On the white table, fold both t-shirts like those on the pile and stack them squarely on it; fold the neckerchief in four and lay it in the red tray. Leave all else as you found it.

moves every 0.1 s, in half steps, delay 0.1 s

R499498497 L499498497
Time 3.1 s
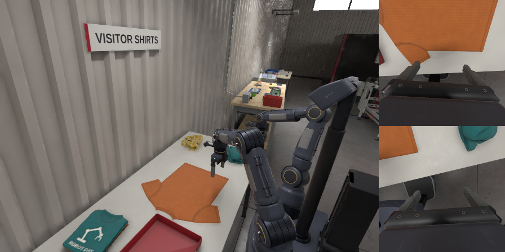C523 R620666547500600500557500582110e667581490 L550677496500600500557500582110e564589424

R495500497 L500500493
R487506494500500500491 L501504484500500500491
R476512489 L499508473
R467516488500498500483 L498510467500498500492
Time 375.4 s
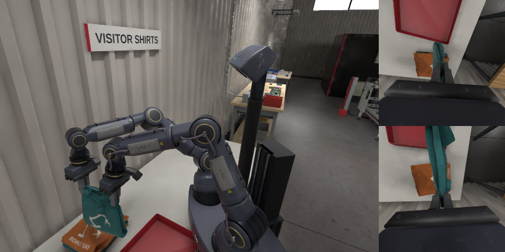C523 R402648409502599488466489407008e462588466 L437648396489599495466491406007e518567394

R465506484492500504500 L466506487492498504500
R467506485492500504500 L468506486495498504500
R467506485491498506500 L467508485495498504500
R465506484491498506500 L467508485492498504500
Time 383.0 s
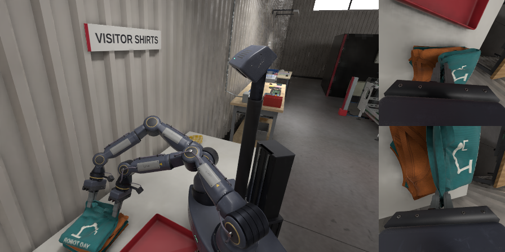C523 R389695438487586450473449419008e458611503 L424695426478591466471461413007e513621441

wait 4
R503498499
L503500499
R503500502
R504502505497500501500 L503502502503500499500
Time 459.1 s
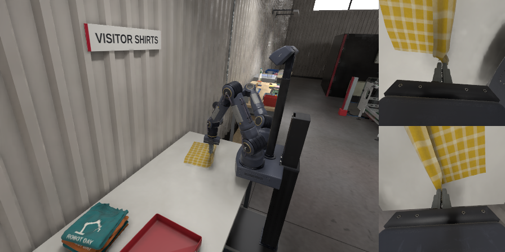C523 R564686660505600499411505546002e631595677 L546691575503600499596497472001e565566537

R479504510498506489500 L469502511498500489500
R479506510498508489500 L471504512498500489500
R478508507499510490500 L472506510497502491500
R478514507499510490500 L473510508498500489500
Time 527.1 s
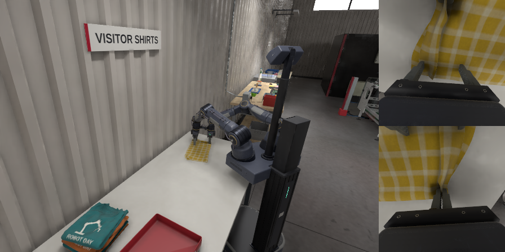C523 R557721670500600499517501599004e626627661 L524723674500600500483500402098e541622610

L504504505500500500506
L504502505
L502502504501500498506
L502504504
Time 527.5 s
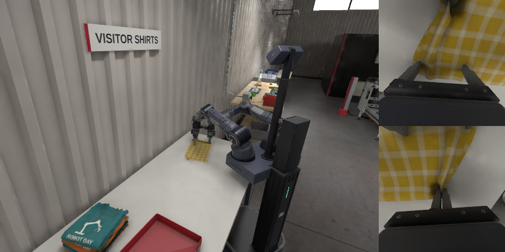C523 R557722670500600499517501599004e626627661 L524723676500600500483500402110e541623610

L502504504502500501500
L503502502
hold
hold
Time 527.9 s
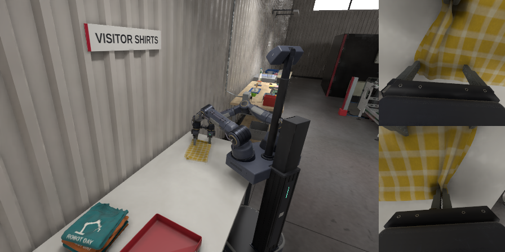C523 R557722670500600499517501599004e626627661 L524723676500600500483500402110e542624611

L503496499500500500500
L503492499
L502486501
L500480500
L501480498
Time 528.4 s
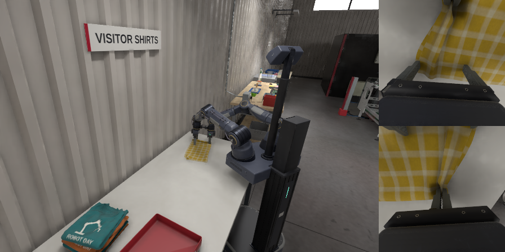C523 R557722670500600499517501599004e626626661 L525721677500600500483500402110e542622610

L500484500501500498485
L498490503501504498500
L496492507500506500465
L495494511499506502500
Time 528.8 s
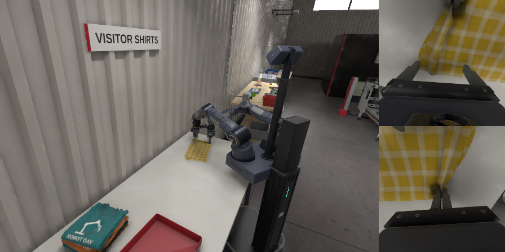C523 R557721670500600499517501599004e626626661 L524719677500600501481501402110e542622610

L494494516500508500460
L493496517500508500467
L492496516500508500473
L494498516500508500500
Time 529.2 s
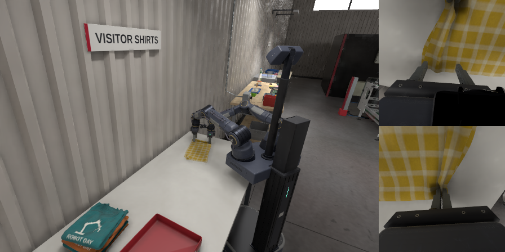C523 R557722670500600499517501599004e626626661 L522718681500600500476500403057e543627612

L496498514500506500500
L497498508500504500500
L499500504500504500500
L499502502
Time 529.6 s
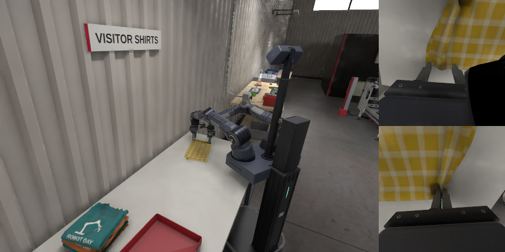C523 R557722670500600499517501599004e626626661 L521718684501600500471500404052e545632614

L500508500
L500512500
L501516498
L501514498
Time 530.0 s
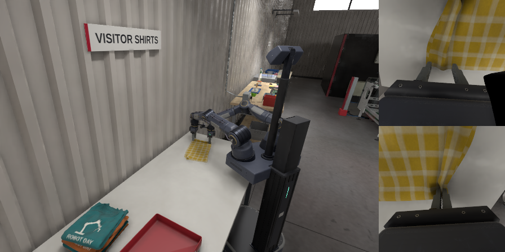C523 R557722670500600499517501599004e626626661 L521720684501600500471500404052e545635614

L501510498
L502504497
L502500497
hold
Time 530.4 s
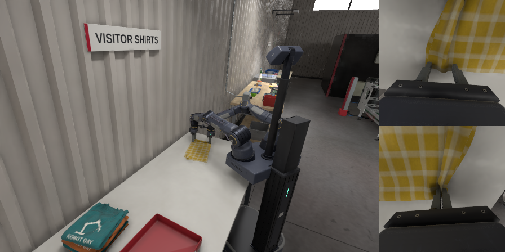C523 R557722670500600499517501599004e626626661 L521722684501600500471500404052e546637615

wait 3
L502498497
L502498494
hold
hold
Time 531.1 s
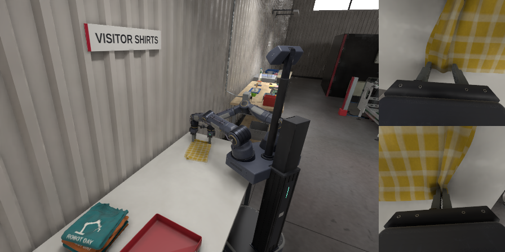C523 R557722670500600499517501599004e626626661 L520722684501600500471500404052e545636614

hold
hold
L501500498
L501504498
L502508497
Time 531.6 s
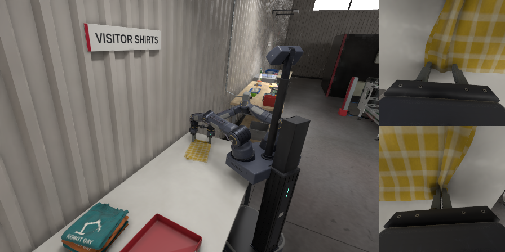C523 R557722670500600499517501599004e626626661 L520723684501600500471500404052e545637615

L502508497
L502508497
R501500498
hold
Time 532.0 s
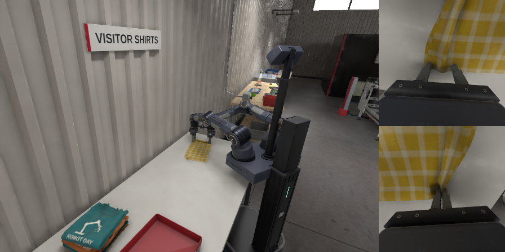C523 R557722669500600499517501599004e626627661 L520723684500600500471500404052e546638615

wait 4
L503506495
hold
L502506497500500500496
L503506495
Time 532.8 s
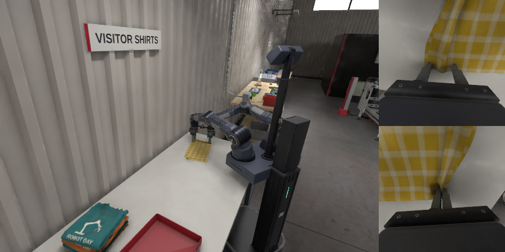C523 R557722670500600499517501599004e626627661 L520723684500600500471500404052e546638615

L503506495500500500492
L502506494
L503506492500500500496
L501508491
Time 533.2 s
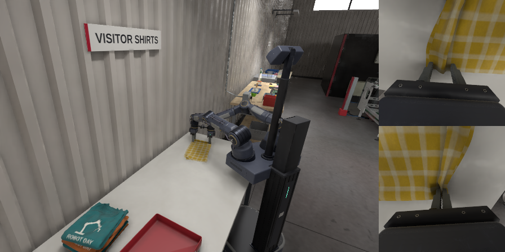C523 R557722670500600499517501599004e626627661 L520723684500600500471500404040e545637615

L503508492500500500496
L501506491
L503506492500500500495
L501506491
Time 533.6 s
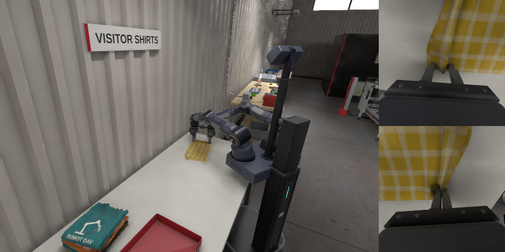C523 R557722670500600499517501599004e626627661 L520723683500600500471500404032e545636614

L503508492500500500496
L503506492
L503508492498500499496
hold
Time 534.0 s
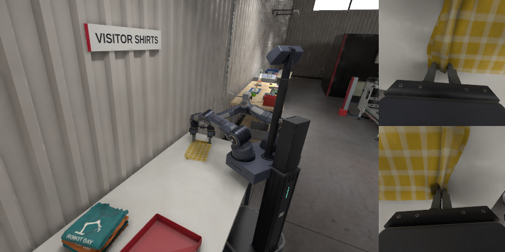C523 R557722670500600499517501599004e626627661 L520723683500600500471500404024e544635614

L503506492500502500495
L501508491
L501508491500500500496
L501506491
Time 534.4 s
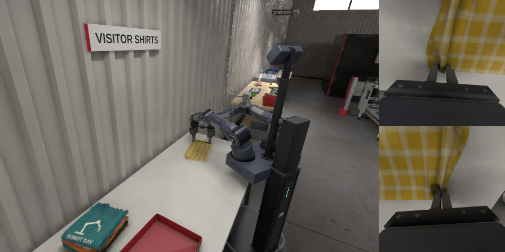C523 R557722670500600499517501599004e626627661 L520723682500600500470500405016e543634613

L502506494498500499496
L501506491
L503506492500500500493
L501506491500500500493
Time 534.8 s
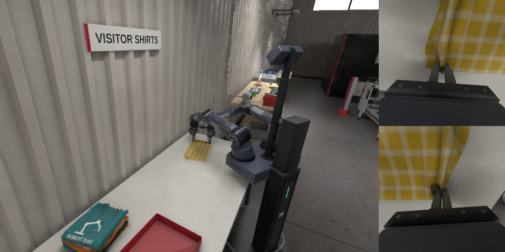C523 R557722670500600499517501599004e626627661 L519723681500600500470500404008e543633613

hold
L502508494
hold
L502506494500500500490
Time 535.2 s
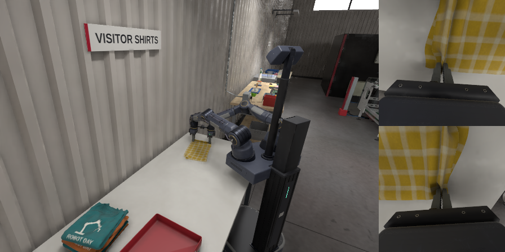C523 R557722670500600499517501599004e626627661 L519723681500600500470500404004e543633613

hold
L502508494
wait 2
L502498497
L503498495497500501513
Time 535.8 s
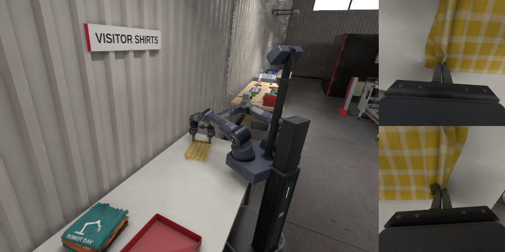C523 R557722670500600499517501599004e626627661 L519723681500600500470501404002e543633613

L503496495
L504492498499500502528
L503488499
L503488499500500500537
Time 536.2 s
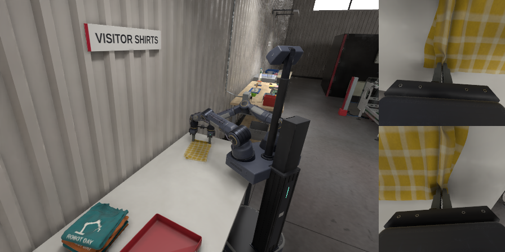C523 R557722670500600499517501599004e626626661 L519722681500600499471499404015e543632613

L504490501
L505492503500500500521
L505492503
L505492503
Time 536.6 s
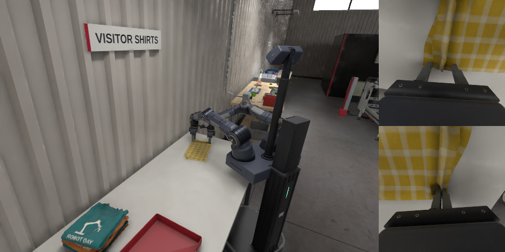C523 R557722670500600499517501599004e626626661 L520721682500600499471499404057e544632613

L507494504
L507496504
L504498501499500502500
hold
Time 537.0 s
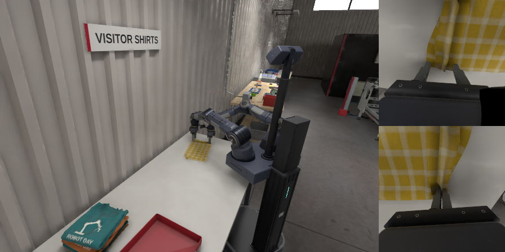C523 R557722670500600499517501599004e626626661 L521720683500600499471499404057e545633614

hold
L504500498
L504502498
L506504499501500498500
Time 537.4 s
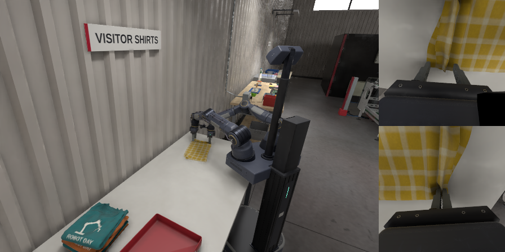C523 R557722670500600499517501599004e626626661 L521720683499600498471498404057e545633614

L504506498
L504506498
L504504498
hold
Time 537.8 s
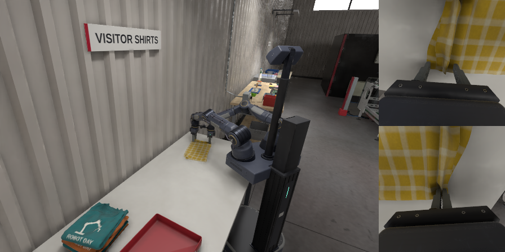C523 R557722670500600499517501599004e626626661 L521722683500600499471499404057e545634614

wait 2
L502500497
L502504497
L502508497
L502508497
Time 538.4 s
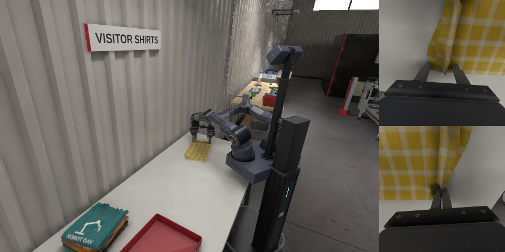C523 R557722670500600499517501599004e626626661 L522723683500600499471499404057e545635614

L502506497
L502508497
hold
hold
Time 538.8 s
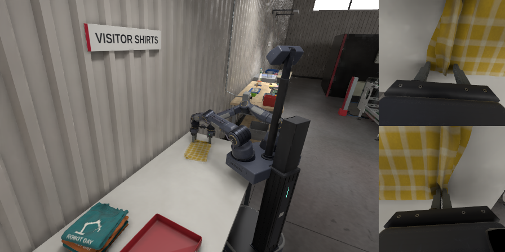C523 R557722669500600499517501599004e626627661 L522723683500600499471499404057e545635614

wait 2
L502508497500498500496
L502508494
L502508494500500500492
L501506491
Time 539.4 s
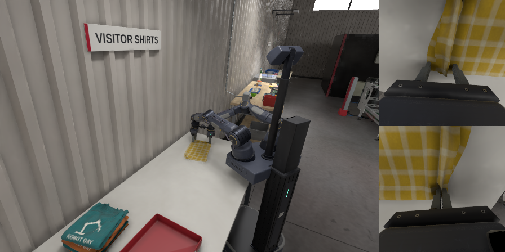C523 R557722670500600499517501599004e626627661 L521723683500600499471499404050e545635614

L501506491500500500496
L501508491
L501508491500500500496
L501508488
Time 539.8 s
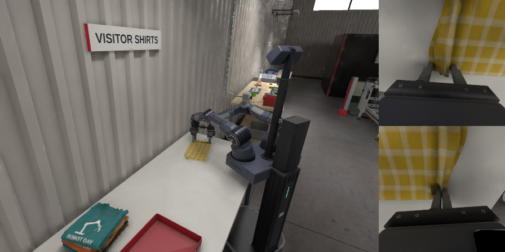C523 R557722670500600499517501599004e626627661 L521723682499600499471499404042e544633614

L501506488499500497496
hold
L501508491500500500496
L501508491
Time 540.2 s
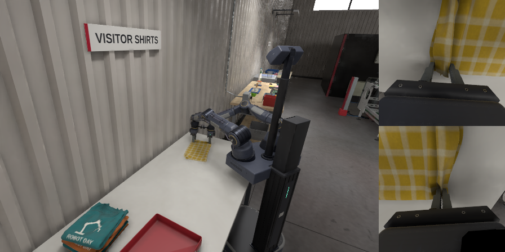C523 R557722670500600499517501599004e626627661 L521723681500600499471499404034e543632613

L501508491500500500496
L501508488
L499508490501500498496
L501508488
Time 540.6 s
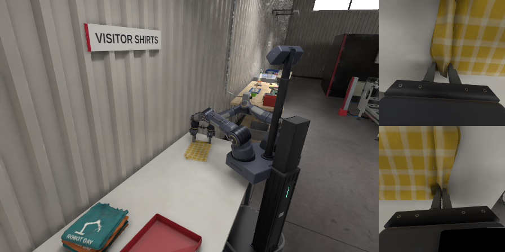C523 R557722670500600499517501599004e626627661 L521723680500600500471500404026e543631612

hold
L503506492498500499500
L502508494
hold
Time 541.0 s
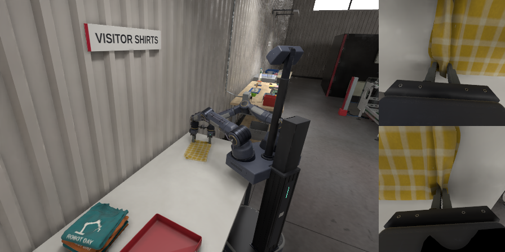C523 R557722670500600499517501599004e626627661 L520723680500600499471499404025e542630612

hold
L502506494500500500495
hold
L503506492500500500490
L501506491
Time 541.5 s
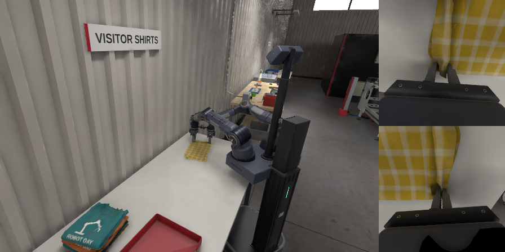C523 R557722670500600499517501599004e626627661 L520723679500600499471499404019e542630612

L502506494500500500495
L502506494
L502506494498500499494
L503506492498500499494
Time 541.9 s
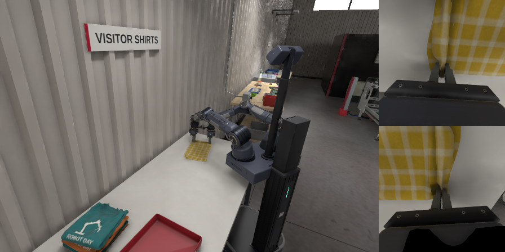C523 R557722670500600499517501599004e626627661 L520723679499600500471499404006e542630612

L501506491
hold
L501504491
hold
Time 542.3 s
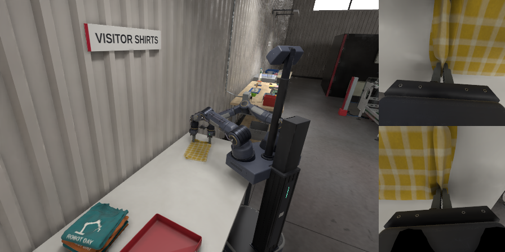C523 R557722670500600499517501599004e626627661 L520723678500600499471499404005e541629611

L502506494
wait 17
R499500497
hold
R501498498
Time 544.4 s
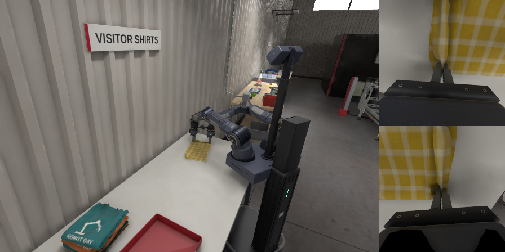C523 R556722669500600499517501599004e626627661 L520723678500600499471499404005e541629611

hold
hold
hold
L501498498500500500500
hold
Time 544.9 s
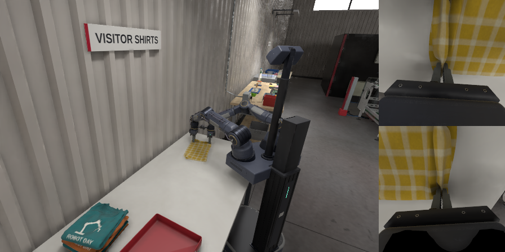C523 R556722669500600499517501599004e626627661 L520723678500600499471499404004e541629611

L501500498500500500495
hold
L501498498
hold
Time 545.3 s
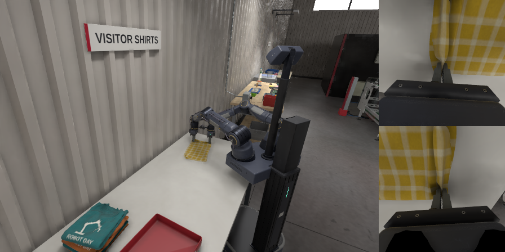C523 R556722669500600499517501599004e626626661 L520723678500600499471499404003e541629611

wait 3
L502498497500500500510
L502498497500500500506
hold
hold
